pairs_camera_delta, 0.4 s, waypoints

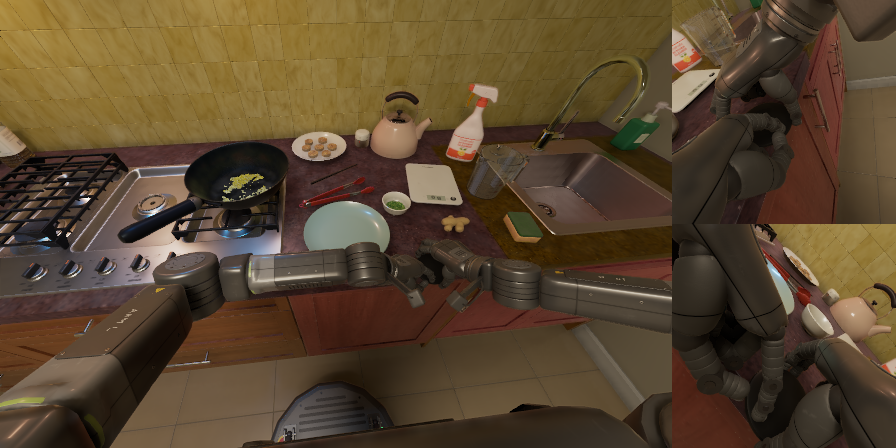R 252 116 635, -3 46 89, -43 -81 41, 79, tips 15 -2 124, 24 92 125, 6 92 125, -9 40 60, -21 40 54. L 187 170 596, 24 74 62, -76 54 -36, 0, tips 33 -78 95, 29 -111 121, 6 -40 64, -10 -38 59, -22 -38 54. Base. Head -6 48. Camera 559, 0 -67 -74

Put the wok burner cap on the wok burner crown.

R: position x=+0 y=+0 z=+0 grip=-15 thumb thumb_x=+0 thumb_y=+16 thumb_z=+2 index index_x=-1 index_y=-8 index_z=+0 middle middle_x=+0 middle_y=-7 middle_z=+0 ring ring_x=+0 ring_y=+1 ring_z=-2 little little_x=+0 little_y=+1 little_z=-2 | L: position x=-9 y=-9 z=-10 rotation rx=-0.2 ry=-0.2 rz=+0.1 thumb thumb_x=+0 thumb_y=-1 thumb_z=+1 index index_x=-1 index_y=+3 index_z=+1 middle middle_x=+0 middle_y=+0 middle_z=+0 ring ring_x=+0 ring_y=+1 ring_z=+0 little little_x=+0 little_y=+1 little_z=+0 | base forward=+0 left=+0 turn_left=+0.0
